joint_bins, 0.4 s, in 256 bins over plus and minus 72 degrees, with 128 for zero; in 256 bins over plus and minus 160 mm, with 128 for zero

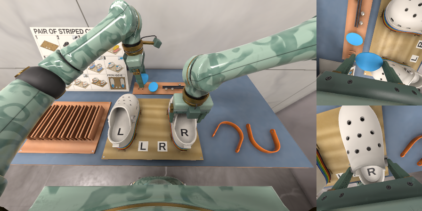R joints 122 30 -113 128 123 -83 116, 369 -103 95, -4 0 -100, 0 -100 0, 96. L joints 88 19 -63 85 127 -134 20, 551 72 141, 0 -10 -99, -100 1 0, 78. Torso joints 243. Base. Head 0 55. Camera 178 0 458, 57 0 -82, 0 -100 0

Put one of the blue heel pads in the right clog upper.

125 127 126 128 123 130 129 208 128 128 128 128 128 128 128 181 128 128 128 128 128 128
